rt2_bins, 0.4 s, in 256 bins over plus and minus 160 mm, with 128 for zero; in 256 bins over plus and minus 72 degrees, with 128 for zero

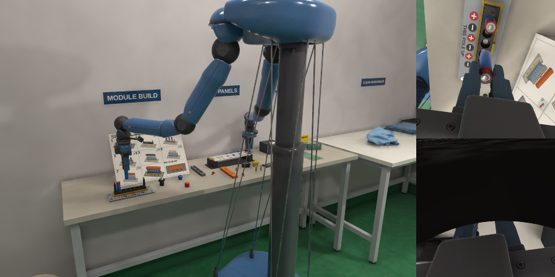R 422 -549 47, 0 0 -100, -31 -95 0, 25. L 544 419 145, 0 0 -100, 91 -40 0, 17. Base. Camera -651 1222 645, 62 -75 -25, -77 -63 -1

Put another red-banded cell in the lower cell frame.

0 128 128 127 128 128 128 187 128 128 127 128 128 128 219 128 128 128
